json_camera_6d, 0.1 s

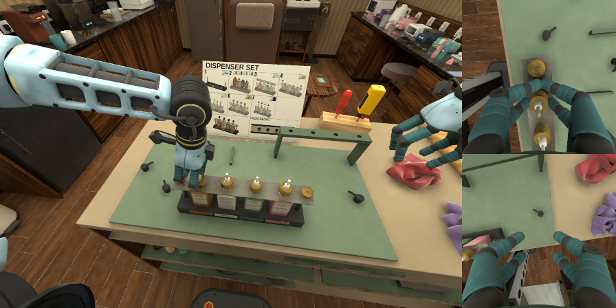R 399 -1 388, 0 67 74, 96 21 -20, 43, tips 18 -30 131, 19 30 131, -19 30 131, -19 -30 131. L -101 56 463, -15 64 76, 21 -73 65, 0, tips 19 9 127, 19 -3 124, -19 -21 131, -19 21 131. Base. Camera 546, 0 -67 -74
{"right": {"position": [0.399, -0.001, 0.388], "rotation": [0.292, -0.712, 0.638, 0.957, 0.215, -0.197], "gripper": 0.043, "thumb": [0.018, -0.030, 0.131], "index": [0.019, 0.030, 0.131], "middle": [-0.019, 0.030, 0.131], "ring": [-0.019, -0.030, 0.131]}, "left": {"position": [-0.101, 0.056, 0.463], "rotation": [-0.965, -0.261, 0.022, 0.212, -0.727, 0.653], "gripper": 0.000, "thumb": [0.019, 0.009, 0.127], "index": [0.019, -0.003, 0.124], "middle": [-0.019, -0.021, 0.131], "ring": [-0.019, 0.021, 0.131]}, "base": [0.000, 0.000, 0.000]}

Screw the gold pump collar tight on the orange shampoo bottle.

{"right": {"position": [0.398, -0.001, 0.388], "rotation": [0.292, -0.713, 0.638, 0.957, 0.214, -0.197], "gripper": 0.043, "thumb": [0.018, -0.030, 0.131], "index": [0.019, 0.029, 0.131], "middle": [-0.019, 0.030, 0.131], "ring": [-0.019, -0.030, 0.131]}, "left": {"position": [-0.095, 0.049, 0.469], "rotation": [-0.677, -0.641, 0.363, 0.728, -0.509, 0.459], "gripper": 0.000, "thumb": [0.019, 0.005, 0.125], "index": [0.019, 0.003, 0.121], "middle": [-0.019, 0.005, 0.119], "ring": [-0.019, -0.005, 0.119]}, "base": [0.000, 0.000, 0.000]}
